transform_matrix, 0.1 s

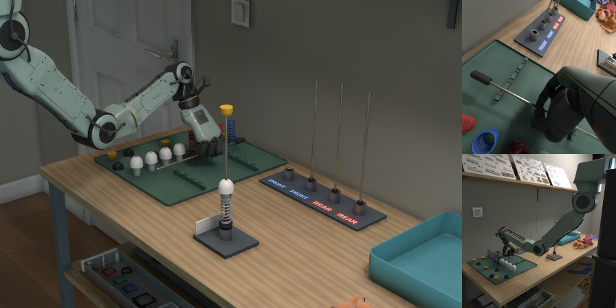R 703 170 43, 12 27 -95, 16 -95 -25, 0, tips 22 46 128, 26 63 130, 8 53 76, -13 50 68. Base. Camera -289 -1628 947, 47 79 -40, 86 -51 1
matrix: 0.981 0.157 0.117 0.703 0.120 -0.955 0.273 0.170 0.154 -0.254 -0.955 0.043; gripper: 0.000; thumb: 0.022 0.046 0.128; index: 0.026 0.063 0.130; middle: 0.008 0.053 0.076; ring: -0.013 0.050 0.068
base: 0.000 0.000 0.000

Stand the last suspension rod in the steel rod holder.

matrix: 0.980 0.170 0.100 0.708 0.140 -0.956 0.257 0.164 0.140 -0.238 -0.961 0.052; thumb: 0.025 0.063 0.117; index: 0.029 0.047 0.118
